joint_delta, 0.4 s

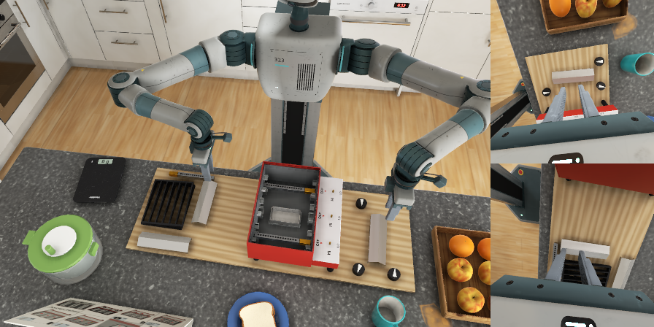R joints 92 53 -86 123 -87 94 -20, 503 -261 1061, 0 -1 -100, 100 0 0, 32. L joints 108 53 -101 99 -79 91 -45, 607 349 1122, 0 0 -100, 100 -1 0, 32. Torso joints 772. Base. Camera 1288 76 2193, -59 -15 -79, -18 98 -5

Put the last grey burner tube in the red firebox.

R436650484580438452427500 L500499500499500500500500 B500500500
